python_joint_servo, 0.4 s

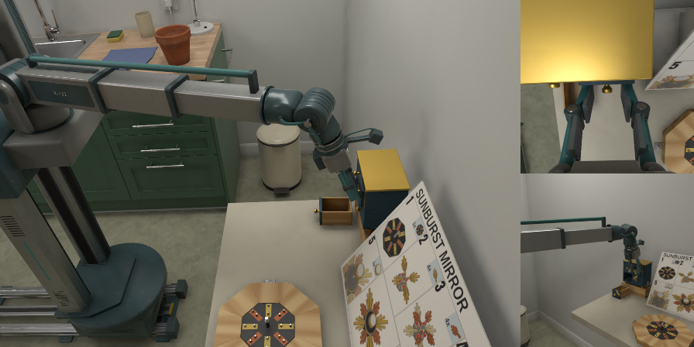R joints 23 92 199 199 8 -72 -22, 924 -334 992, 37 -1 -93, -3 -100 0, 34. Torso joints 683. Camera 788 -1045 1619, -8 78 -62, 100 3 -9
arm.servo_j([0.397, 1.607, 0.199, 0.199, 0.140, -1.255, -0.385])
arm.gripper.move(0.034)
torso.move(0.683)

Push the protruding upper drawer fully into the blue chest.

arm.servo_j([0.394, 1.606, 0.204, 0.204, 0.139, -1.253, -0.381])
